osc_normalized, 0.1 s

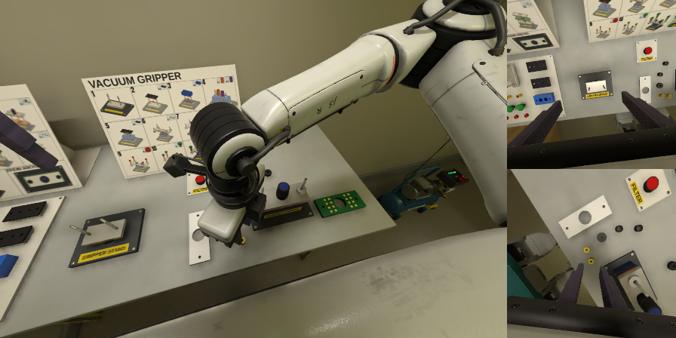R 278 -24 911, 0 0 -100, 79 -62 0, 34. L 401 331 1083, 0 0 -100, 0 -100 0, 128. Base. Head -14 51. Camera 144 -19 1286, 61 -15 -78, -24 -97 0

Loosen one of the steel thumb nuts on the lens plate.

[0.017, -0.017, 0.092, 0.001, -0.002, -0.342, 0.47, 0.000, 0.000, 0.000, 0.000, 0.000, 0.000, -1.00, 0.000, 0.000, 0.000, 0.000, 0.000]
